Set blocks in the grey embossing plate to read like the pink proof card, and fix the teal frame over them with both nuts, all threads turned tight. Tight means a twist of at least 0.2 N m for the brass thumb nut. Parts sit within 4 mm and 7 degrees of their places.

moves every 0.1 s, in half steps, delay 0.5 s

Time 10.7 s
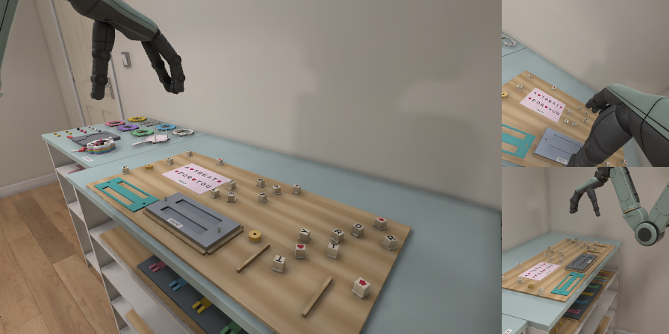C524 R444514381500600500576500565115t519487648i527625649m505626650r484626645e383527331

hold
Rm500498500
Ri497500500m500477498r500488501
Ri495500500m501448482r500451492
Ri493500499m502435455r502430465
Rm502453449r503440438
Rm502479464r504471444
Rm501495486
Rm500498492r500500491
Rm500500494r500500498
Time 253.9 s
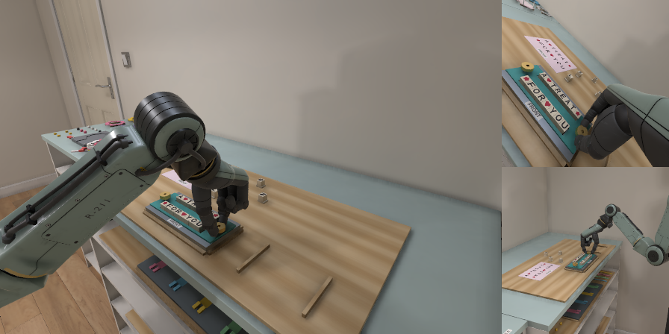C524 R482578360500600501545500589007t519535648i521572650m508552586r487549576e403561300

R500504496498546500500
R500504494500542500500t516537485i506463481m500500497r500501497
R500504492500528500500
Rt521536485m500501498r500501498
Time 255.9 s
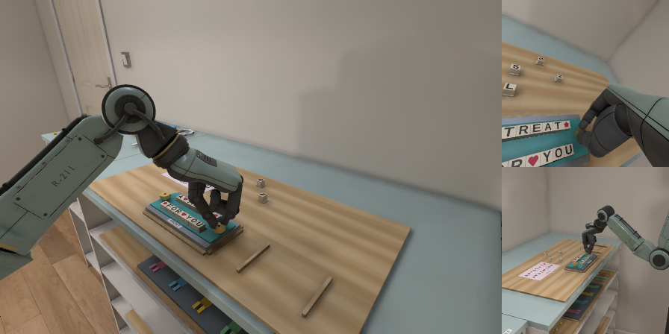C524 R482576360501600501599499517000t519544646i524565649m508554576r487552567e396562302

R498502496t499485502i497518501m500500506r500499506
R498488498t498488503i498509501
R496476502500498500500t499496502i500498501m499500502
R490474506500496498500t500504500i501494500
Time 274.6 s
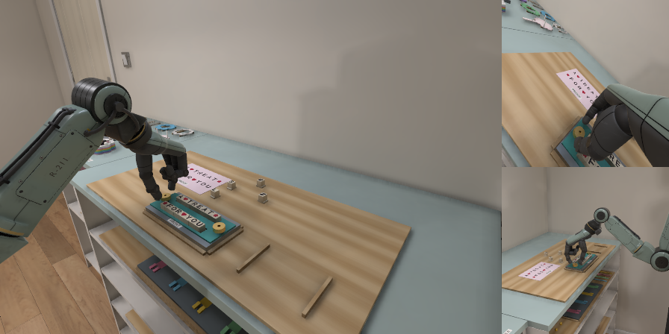C524 R446576392500600500542500591016t519532648i520581650m507553590r487548579e392563303

Rt500499500i500495500
Ri500495500
Ri501495500
Ri501494500
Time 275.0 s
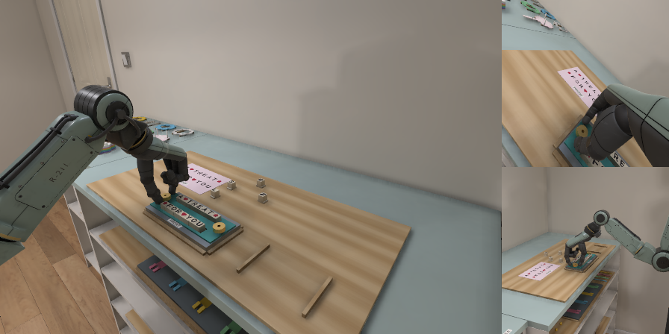C524 R446578392500600500542500591014t519533649i520579650m507553590r487548579e392563303

Ri500496500
Rt501515496i502486495m500500498r500500499
Rt503530491i505472488m501500496r500500496
Rt505540484i508462480
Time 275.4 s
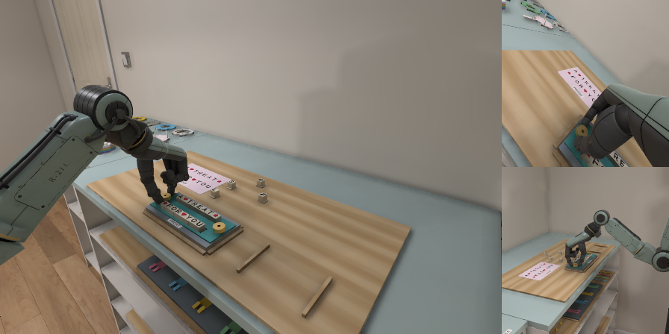C524 R446578392501600500542499591012t519532649i521575650m507553590r487548579e392563303

R498502498500504502500m500500496r500500496
R498502498500524502500t504539484i508462481m500500496r500500497
R498502498498546500500m500500496r500500497
R500502498498558500500m500500496r500501497
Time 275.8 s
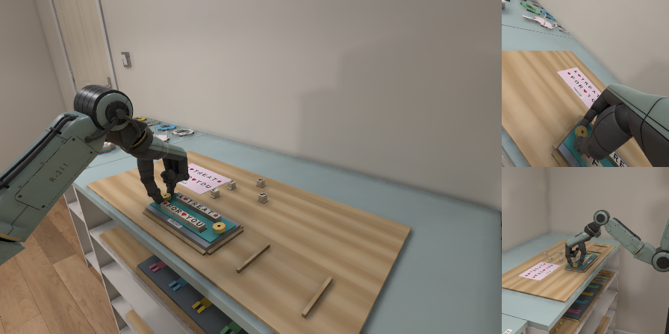C524 R446578392501600501542499591009t520534648i521572650m508553589r487548579e391563303

R500502498500560500500m500500496r500501497
R500502496500560500500
R502502494498556500500t514537485m500500497r500501497
R502502494498534500500t517537485i507464482m500501497
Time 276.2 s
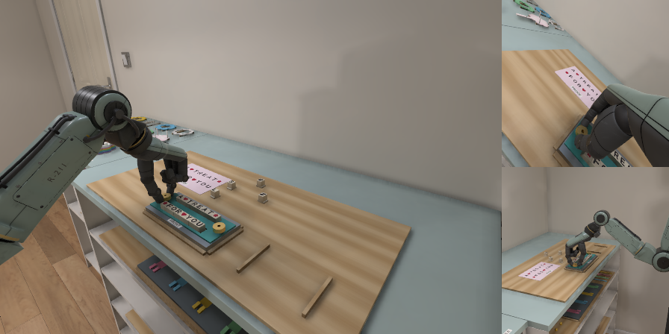C524 R446578392500600501554500584007t518536648i521572650m508553583r487548574e390563302

R500502494498512498500
Rt520538485m500501498r500502498
R500502492
R500502494498506500500t520538484
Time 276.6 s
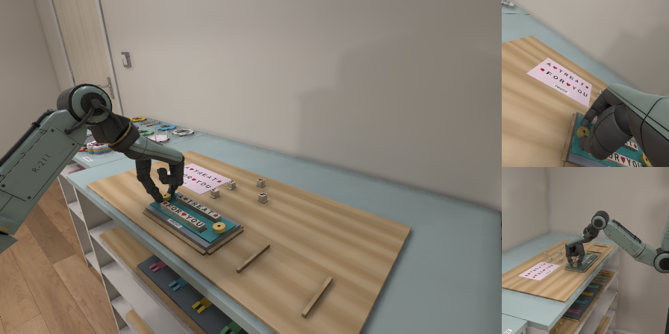C524 R445578392499600501585500553005t509537647i522571650m508553579r487549571e389562305

R500502494498518500500
R500502494500532500500
R498502494500540500500t520539484
R498502494500538500500
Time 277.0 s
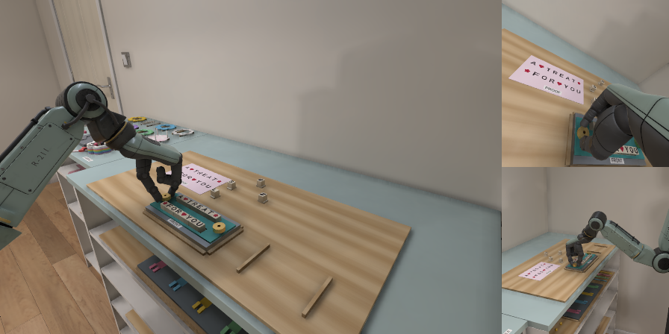C524 R445578392500600501589499545006t510537647i522570650m508554576r487551568e389562306

R498502494498524500500
Rt521539483i507465482
hold
hold
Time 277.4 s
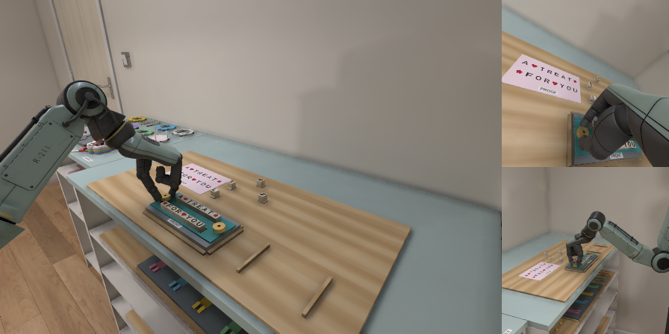C524 R446578392500600501596500530007t512537647i522571650m508554576r487552567e390562309

R498502496500518500500
R496502496500532500500t521539483i507465483
R496502496500536500500
R496502496500534500500
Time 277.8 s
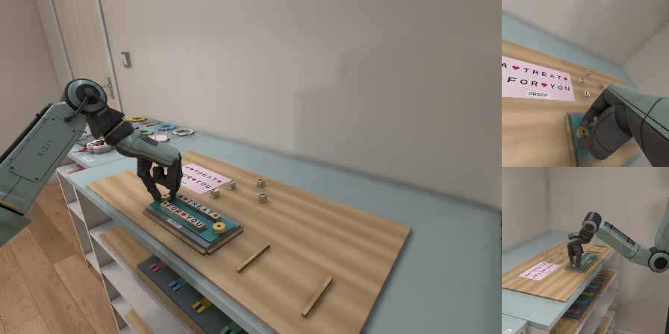C524 R446578392500600500599500517007t512537647i522571650m508554576r487552567e390561311

R496502496498522500500
Rt522538483
hold
R498504496500504500500
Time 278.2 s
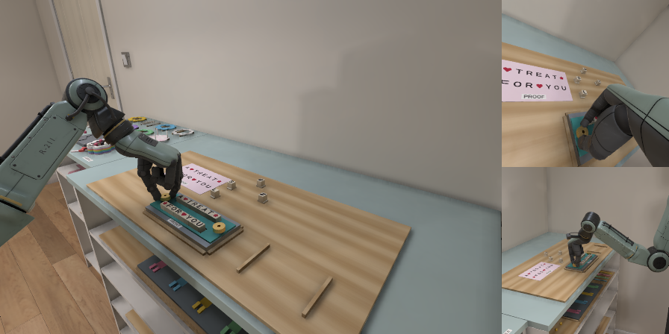C524 R446577392500600501600500503007t513537647i522571650m508554576r487552567e391560315

Rt504529487i506466482
R496514498498500502500t502528488
R496514500498482502500t501520493i503478489m500500502r500499503
R496514498498468500500t500501500i500498498m500498507r500497508
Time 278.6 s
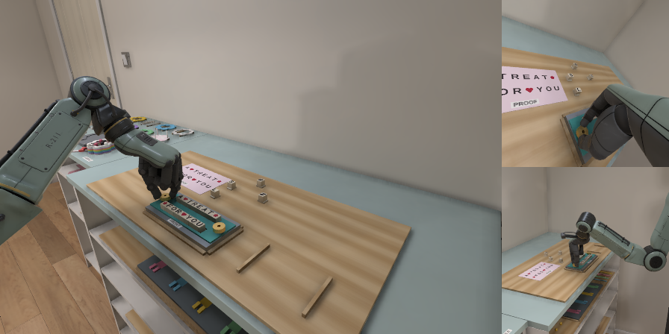C524 R446577392500600500600500491006t514538647i522572650m508554576r487552567e391560318

R496514500498474500500t497489502i496512501m500500510r500499509
R500512498t497485503i489521503m500500507r500497508
R502500492498500502500t500482503i492518502m500500507r500499506
R502488494500496502500t499485502i494513501m500499505
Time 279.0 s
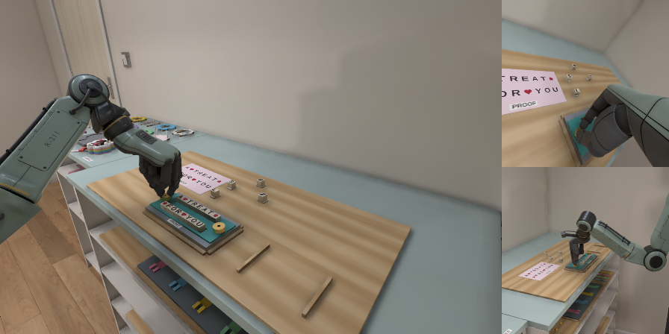C524 R446576392500600501600500492000t521544646i523567649m508554576r487552567e391560316

R502484498500470500500t500496500i497502500
R500492500500444500500t500502500i500497500
R500498502500434500500
R500500500502432500500i500497500
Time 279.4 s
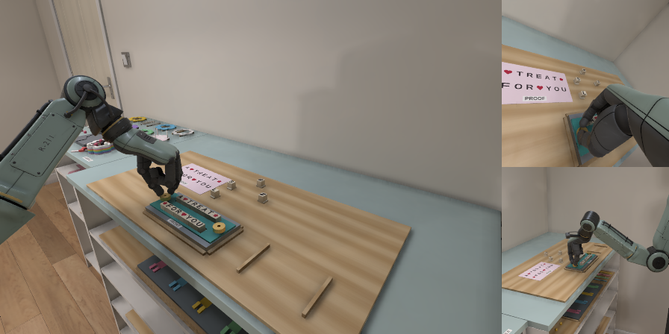C524 R445577392500600500600500507011t520536648i522578650m508554585r487549577e390561314

R500500500502430500500
R500500500502430500500t500501500i500499500
R502498500502432500500
R502500500502436500500
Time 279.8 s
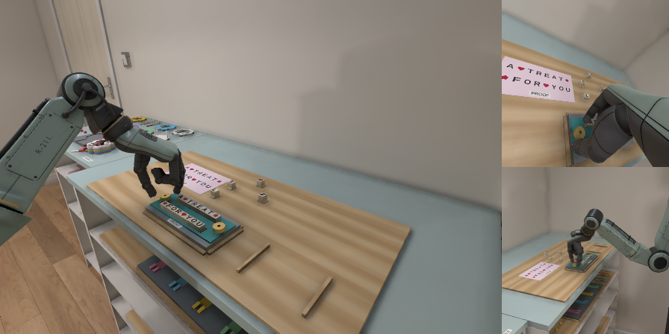C524 R445575391499600499594501535019t519529649i520583650m508552589r487548580e390562308

R500500500502462500500
R500500500500488500500
hold
hold
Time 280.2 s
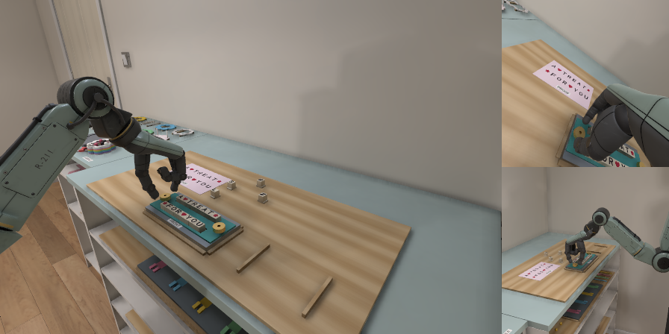C524 R445575391500600500563500578016t519531649i520581650m508552589r487548580e391563304

R500508500
R502518498
R500518498
R500512500t500501500i500497500
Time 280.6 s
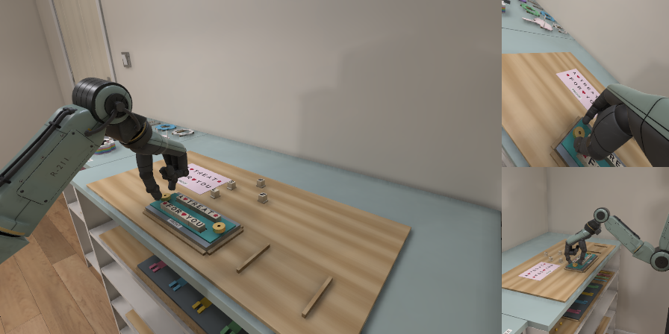C524 R446575392500600500542500591016t519531649i520581650m508552589r487548580e393562304

R500506500t500505500i501494500
hold
Rt500501500i501493500
Rt500499500i501493500
